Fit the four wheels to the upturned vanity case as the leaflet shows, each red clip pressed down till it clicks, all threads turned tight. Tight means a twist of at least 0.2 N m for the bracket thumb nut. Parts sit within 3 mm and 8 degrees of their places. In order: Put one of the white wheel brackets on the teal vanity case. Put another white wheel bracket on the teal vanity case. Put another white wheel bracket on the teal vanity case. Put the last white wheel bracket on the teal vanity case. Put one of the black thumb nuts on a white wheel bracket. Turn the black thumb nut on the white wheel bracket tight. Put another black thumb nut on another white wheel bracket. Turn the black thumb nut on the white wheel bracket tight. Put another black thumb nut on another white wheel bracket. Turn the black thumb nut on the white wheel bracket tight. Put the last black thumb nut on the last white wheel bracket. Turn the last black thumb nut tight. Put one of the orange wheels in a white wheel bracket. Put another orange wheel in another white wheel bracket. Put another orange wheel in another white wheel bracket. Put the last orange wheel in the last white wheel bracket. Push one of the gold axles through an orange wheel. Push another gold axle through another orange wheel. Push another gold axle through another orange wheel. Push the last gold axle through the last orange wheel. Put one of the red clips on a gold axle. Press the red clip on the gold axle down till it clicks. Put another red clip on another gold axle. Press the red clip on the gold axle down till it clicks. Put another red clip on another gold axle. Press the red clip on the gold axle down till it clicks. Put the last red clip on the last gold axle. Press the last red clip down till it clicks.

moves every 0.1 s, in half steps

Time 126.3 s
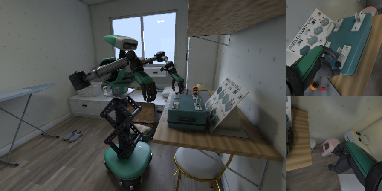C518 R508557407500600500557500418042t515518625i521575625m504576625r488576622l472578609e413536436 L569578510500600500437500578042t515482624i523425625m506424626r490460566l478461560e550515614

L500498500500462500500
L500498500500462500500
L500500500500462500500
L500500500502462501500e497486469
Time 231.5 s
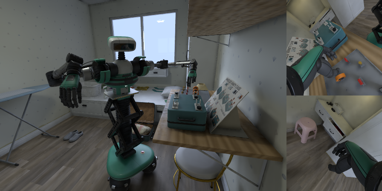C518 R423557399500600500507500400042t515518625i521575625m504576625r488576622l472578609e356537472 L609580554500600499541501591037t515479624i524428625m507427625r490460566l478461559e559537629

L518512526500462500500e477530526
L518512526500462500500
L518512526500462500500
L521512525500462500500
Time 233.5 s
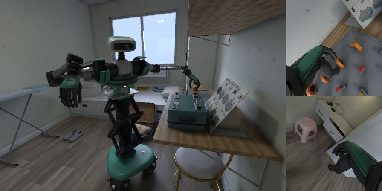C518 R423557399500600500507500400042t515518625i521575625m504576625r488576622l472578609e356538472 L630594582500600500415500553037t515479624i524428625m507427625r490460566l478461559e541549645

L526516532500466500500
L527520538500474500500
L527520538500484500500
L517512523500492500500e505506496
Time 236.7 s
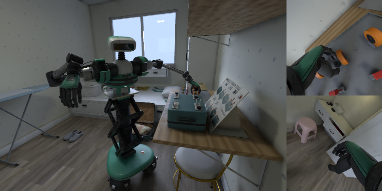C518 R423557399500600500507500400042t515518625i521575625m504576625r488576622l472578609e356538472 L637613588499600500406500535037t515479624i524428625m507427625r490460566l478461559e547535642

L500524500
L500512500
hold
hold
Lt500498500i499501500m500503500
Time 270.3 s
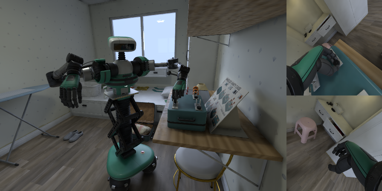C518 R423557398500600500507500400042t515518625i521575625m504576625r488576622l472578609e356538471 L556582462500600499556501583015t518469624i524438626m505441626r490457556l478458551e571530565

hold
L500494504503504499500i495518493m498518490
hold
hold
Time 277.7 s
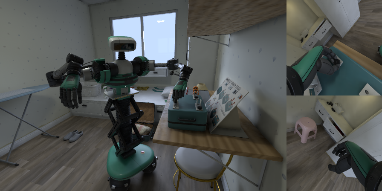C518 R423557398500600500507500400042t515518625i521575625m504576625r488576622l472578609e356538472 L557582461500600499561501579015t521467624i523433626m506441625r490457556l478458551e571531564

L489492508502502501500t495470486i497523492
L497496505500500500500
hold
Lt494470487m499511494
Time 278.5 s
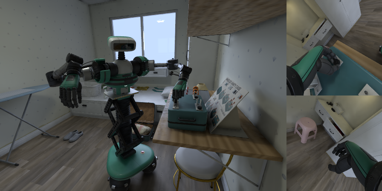C518 R422557399500600500507500400042t515518625i521575625m504576625r488576622l472578609e356538472 L557582461501600498560501580015t519467624i522433626m505442625r490457556l478458551e571531564

L502498501
Lt495471487i498522492
Lt495486495i500511497m501505498
Lt500501500i500500501m500499500
Li500499500
Lt499501500i499499500m499499500
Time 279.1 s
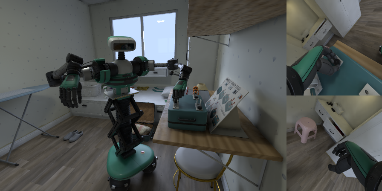C518 R423557399500600500507500400042t515518625i521575625m504576625r488576622l472578609e356538472 L557582461501600498560501580018t520469624i523431627m505440625r490457556l478458551e571531564

Lt499502500i500499499m500498500
Lt499503500i500498500m500497500
Lt498508500i500494499m500491500r500501502l500501501
Lt497507500i501495499m501491500r500502506l501502505
Li501499499r500501504l501501504
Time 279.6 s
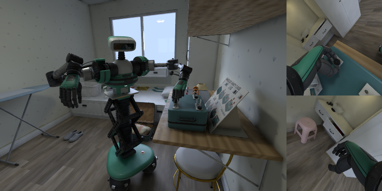C518 R423557399500600500507500400042t515518625i521575625m504576625r488576622l472578609e356538472 L557582461501600498561501580032t517476624i523426626m505432625r490459558l478460552e571531564

Lt498501500i501503500r500501507l501501506
L495490502502502501500m501497501
L490474506504502500500t499501500m501497501r500501504l500501504
L488472505504496500500t499505500i500497500m501492501r500500502l500500502
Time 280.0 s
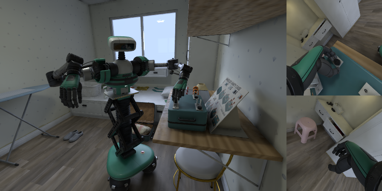C518 R423557399500600500507500400042t515518625i521575625m504576625r488576622l472578609e356538472 L557580462500600500561500579033t515477624i524429626m506430625r490460565l478461558e571530564

L492484502502488501500i500496500m501491500
L497496501500478500500t500503500m501492500
L500500500500468500500m501493500
L499500497500464500500m500494501
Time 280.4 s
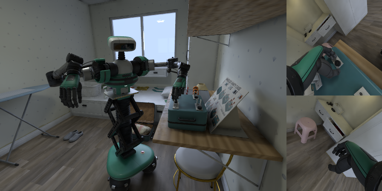C518 R423556399500600500507500400042t515518625i521575625m504576625r488576622l472578609e356538472 L556578463500600500550500586042t515481624i524425626m507425625r490460566l478461560e572528567

L499500497500464500500e501476514
L498498499500464500500m499502500
L502498501500462500500m499504500
L504498500500462500500
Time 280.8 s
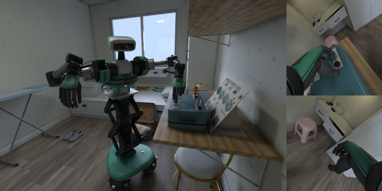C518 R422557399500600500507500400042t515518625i521575625m504576625r488576622l472578609e356538472 L555578462499600500522500597044t515482624i524425626m508421626r490460566l478461560e572523570

L510498499499460497500m498505499
L513500500499460497500
L512502500500460500500e496480500
L503500499502462501500m500499500e493476492
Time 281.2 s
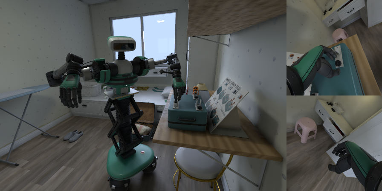C518 R423557399500600500507500400042t515518625i521575625m504576625r488576622l472578609e356538472 L556578463500600500494500600041t515482624i524425626m506426625r490460566l478461560e571519571

L498498499500462500500
L496496500500462500500
L497500501500462500500
L502500501500462500500
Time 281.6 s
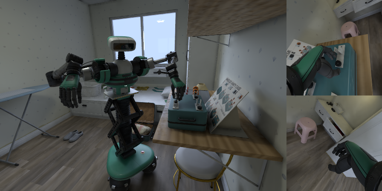C518 R422557399500600500507500400042t515518625i521575625m504576625r488576622l472578609e356538472 L556578463500600500466500594042t515482624i524425626m506425625r490460566l478461560e570516568

L503500499500462500500
L500498500500464500500e489484478
L497498501500464500500
L497500501502464501500
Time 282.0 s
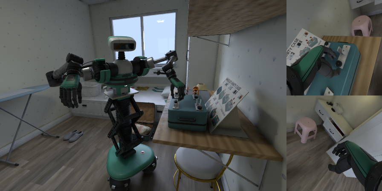C518 R423557399500600500507500400042t515518625i521575625m504576625r488576622l472578609e356538472 L557578463500600500445500583042t515482624i524425626m506425625r490460566l478461560e568513564

L500500500502464501500
L502500501500462500500
L500500500501462498500
L500500500501464498500e484490471
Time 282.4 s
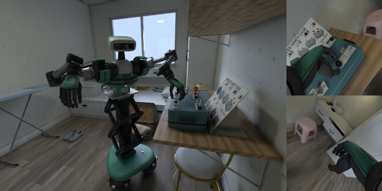C518 R423557399500600500507500400042t515518625i521575625m504576625r488576622l472578609e356538472 L556578463500600500421500562042t515482624i524425626m506425625r490460566l478461560e566512558

L500498500502464501500
L500498500502464501500
L500500500500464500500
L499502502500464500500
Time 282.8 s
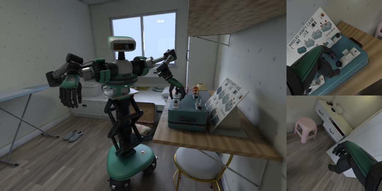C518 R422557399500600500507500400042t515518625i521575625m504576625r488576622l472578609e356538472 L557578463500600500408500538042t515482624i524425626m506425625r490460566l478461560e562511552

L499500502502464501500e481496469
L500498500503464499500
L500498500501464498500
L500502500500462500500
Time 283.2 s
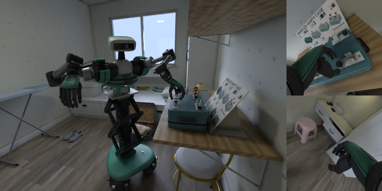C518 R423557399500600500507500400042t515518625i521575625m504576625r488576622l472578609e356538472 L557577463500600500401500515042t515482624i524425626m506425625r490460566l478461560e558511546

L502502501500462500500
L502500501502464501500
L500498500502464501500
L500500500500464500500e481506476
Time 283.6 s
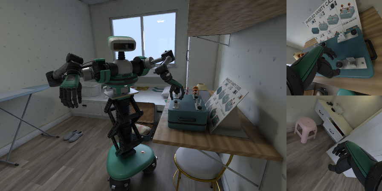C518 R423557399500600500507500400042t515518625i521575625m504576625r488576622l472578609e356538472 L557577463500600500401500483042t515482624i524425626m506425625r490460566l478461560e555513540

L499500502500466500500
L502498501501470498500
L502500501503478499500
L500500500502486501500
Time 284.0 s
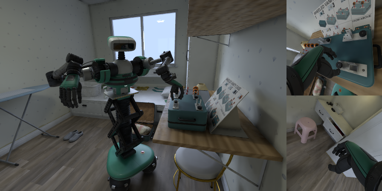C518 R422557399500600500507500400042t515518625i521575625m504576625r488576622l472578609e356538472 L557577463501600500407501463042t515482624i524425626m506425625r490460566l478461560e551515535

hold
hold
hold
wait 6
L500502500
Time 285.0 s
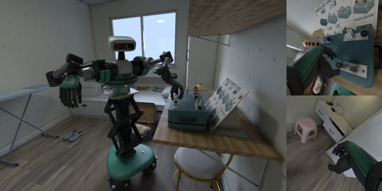C518 R423557399500600500507500400042t515518625i521575625m504576625r488576622l472578609e356538472 L557577463500600501409500459042t515482624i524425626m506425625r490460566l478461560e551515535

hold
hold
hold
L496502495
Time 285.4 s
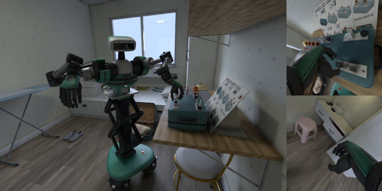C518 R423557399500600500507500400042t515518625i521575625m504576625r488576622l472578609e356538472 L557578463500600501409500459042t515482624i524425626m506425625r490460566l478461560e551516535

L493506492
L494516494
L498522499
L500516500
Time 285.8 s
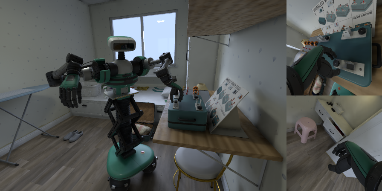C518 R422557398500600500507500400042t515518625i521575625m504576625r488576622l472578609e356538472 L556581461500600501409500459042t515482624i524425626m506425625r490460566l478461560e550517533

hold
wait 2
Lt500495500i500506500m500504501
hold
Lt500499500i500501500m499500500
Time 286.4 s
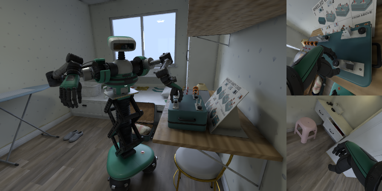C518 R422557399500600500507500400042t515518625i521575625m504576625r488576622l472578609e356538472 L556581461500600500409500459037t515479624i524428626m506427625r490460566l478461560e550518533

Lt500491498i499504499m500504498r500500499l501500499
Lt500498500i500501500m500502500r500500501l501500500
Lt501491498i500506499m500505499r500500499l500500499
Lt502481494i499510497m500510497r500500497l500500498
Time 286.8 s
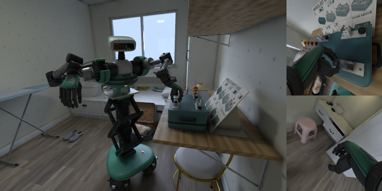C518 R423557399500600500507500400042t515518625i521575625m504576625r488576622l472578609e356538472 L556581461500600500409500459027t515473624i524432625m506431625r490460566l479461559e550518533

Lt500503500i500498500m500499500r500500501l500500501
L502498501500490500500t499506502i500497501m500498502r500500502
L502498501500476500500t500494499i500503500m500502500r500500501l501500500
L500500500500476500500t502478493i499511497m500511496r500500497l500500497e485506485
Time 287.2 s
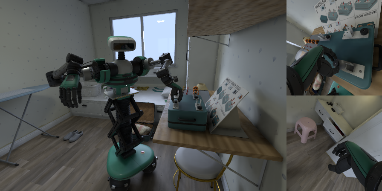C518 R423557399500600500507500400042t515518625i521575625m504576625r488576622l472578609e356538472 L556581461500600500412500452024t515472624i523433625m506433625r490460566l479461560e549519532

L499502502500486500500t503468488i498516495m499515494l501500497
L502500501r500500497l501500497
Li498515495m500512495r500500497
Lt505472488l500500498
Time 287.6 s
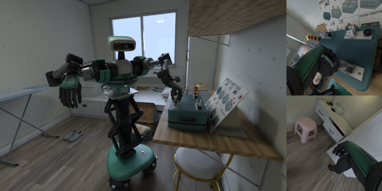C518 R422557398500600500507500400042t515518625i521575625m504576625r488576622l472578609e356538472 L556581461500600500415500447017t514468623i523436624m506437624r490460562l479461556e548519531

Lm500512495r500500497l500500498
Ll500500498
Lr500499497l500499498
hold
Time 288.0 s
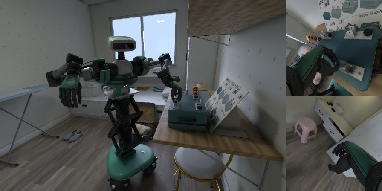C518 R422557398500600500507500400042t515518625i521575625m504576625r488576622l472578609e356538472 L556581461500600500415500447017t514468623i523436624m506437624r490460559l479460553e548519531

L502500501500518500500
L502500501500546500500r500499498l500499499
Re501500498 L502498501498566499500e535472544
L503498499497574501500
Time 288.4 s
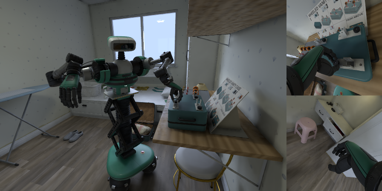C518 R422557399500600500507500400042t515518625i521575625m504576625r488576622l472578609e356538472 L556581462500600500404500473016t519468623i523436625m505438624r490459557l478459552e552516536

L504498497497576501500t500472488r499499499l500499499
L503496495497576501500t496472488i498516495m501509496e539484558
L501496494498566499500
L502496492498546499500t491473488r500499500
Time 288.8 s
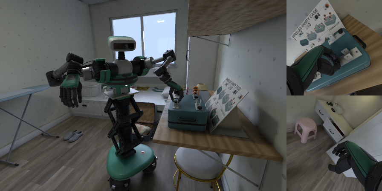C518 R423556399500600500507500400042t515518625i521575625m504576625r488576622l472578609e356537472 L556582463500600501403500525014t525467623i524435625m505441623r490458556l478458551e560513547

L500496491498532499500
L500496491497528501500t488474488i498517494m501506497
L500496491497528501500
L499500497500490500500t487474488
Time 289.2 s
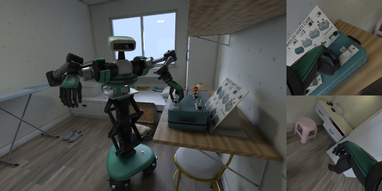C518 R423556399500600500507500400042t515518625i521575625m504576625r488576622l472578609e356537472 L556582463500600501410500543013t525467623i524436625m505441623r490457556l478458551e563513552

hold
Lt486474488i497516494
hold
hold
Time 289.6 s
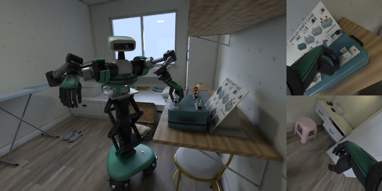C518 R422557399500600500507500400042t515518625i521575625m504576625r488576622l472578609e356537472 L556582463501600502406500535014t522467623i524435625m505440624r490457556l478458551e562513550

L502500501500500500500t487474488m501508496
hold
Lt486474488
hold
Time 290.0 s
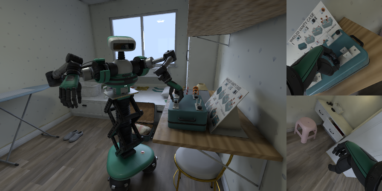C518 R422557398500600500507500400042t515518625i521575625m504576625r488576622l472578609e356537472 L556582463501600502406500534015t519467623i524435625m505439624r490457556l478458551e562513549

L502500501500500500500
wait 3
Lt491481492i498512496m501506497
Lt497494498i500504499m500502499
Lt500501500i500499500m500499500
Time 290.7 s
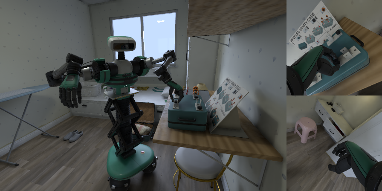C518 R422557399500600500507500400042t515518625i521575625m504576625r488576622l472578609e356537472 L556582463501600502406500533016t520468623i524434625m505439624r490457556l478458551e561513549

Lt500501500i500499500m500498500
Lt499501500i500498500m500497500
Lt498502500i500498500m500497500
Lt497507500i500494500m500493501r500501502l500501501
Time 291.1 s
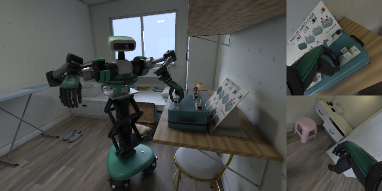C518 R423557399500600500507500400042t515518625i521575625m504576625r488576622l472578609e356537472 L556582463501600502406500534023t520471624i524432625m505436624r490457556l478458551e562513549

Lt496509500m501493501r500502504l500502504
Lt496506500i499498500m501494501r500501503l501503504
Lt497502501m501497501r500501506l501501505
L500496500
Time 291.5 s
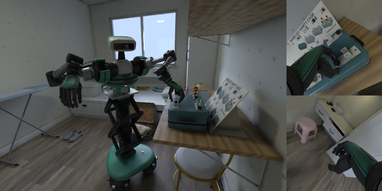C518 R423557399500600500507500400042t515518625i521575625m504576625r488576622l472578609e356537472 L556582463501600502406500534035t516479624i524428625m505429625r490459561l478461555e562513550

L501482498499504502500r500501505l500500503
L503468504t500501500i500499500m501499500r500500502
L508462523500498500500r500500502l500500502
L515462544500492500500m500499500
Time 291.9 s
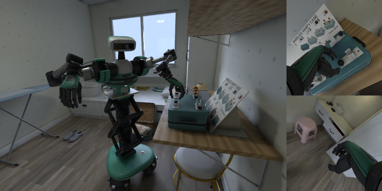C518 R422557398500600500507500400042t515518625i521575625m504576625r488576622l472578609e356537472 L557575466500600502406500534036t515479624i523428625m507428625r490460565l478461559e563511553

L521462571498484499500m500499500l501500501
L526464590498478499500e521480571
L529472598500474500500e520484577
L530480600502474501500e519494579
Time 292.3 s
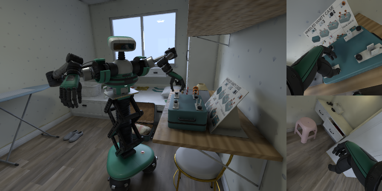C518 R423557399500600500507500400042t515518625i521575625m504576625r488576622l472578609e356538472 L563569485500600500402500518037t515479624i523428625m506427625r490460566l479461560e567508567

L531490601502474501500e519504583
L532502600500474500500e515512581
L528522591500474500500e512520570
L522538576502476501500e509522555
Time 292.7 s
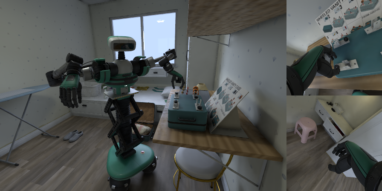C518 R423557399500600500507500400042t515518625i521575625m504576625r488576622l472578609e356537472 L569571505500600499400500499037t515479624i523428625m506427625r490460566l479461560e570510585

L514544549502484501500
L506540522
L502524505
hold
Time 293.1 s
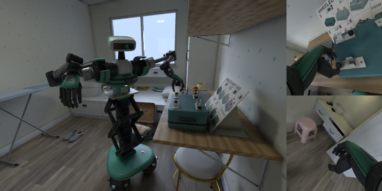C518 R423557399500600500507500400042t515518625i521575625m504576625r488576622l472578609e356537472 L570577510499600500400499494037t515479624i523428625m506427625r490460566l479461560e571514589

L500500500
hold
L500500500500498500500
hold
hold
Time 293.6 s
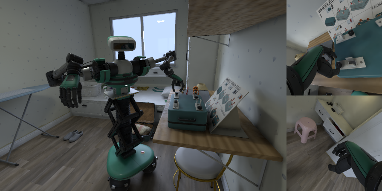C518 R423557399500600500507500400042t515518625i521575625m504576625r488576622l472578609e356537472 L570578510500600500400499493037t515479624i523428625m506427625r490460566l479461560e571514589

Li500499500
L497504501t500502500i500497500m500498500
L493508501t500497500i500502500m500503500
L496510500t500495499m500503499
